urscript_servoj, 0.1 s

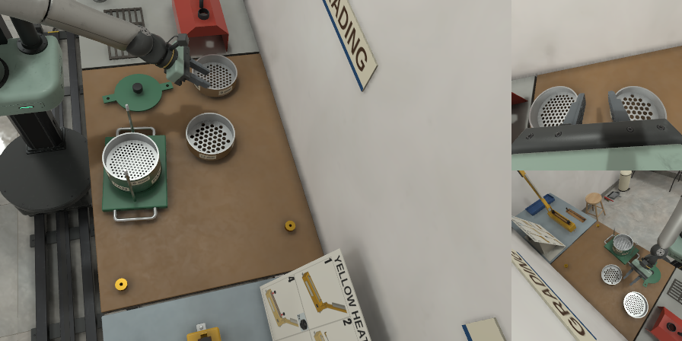R joints -39 37 44 107 55 -15 103, 218 646 176, 13 78 -62, 99 -16 1, 38. Torso joints 505. Base. Camera 1002 479 1149, -42 22 -88, 23 96 13
servoj([-0.6827, 0.6444, 0.7660, 1.8635, 0.9663, -0.2566, 1.7965])
rq_move(167)
set_torso([0.505])
set_base([0.000, 0.000, 0.0000])

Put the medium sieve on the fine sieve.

servoj([-0.7000, 0.7829, 0.7778, 1.7762, 0.8467, -0.1632, 1.7248])
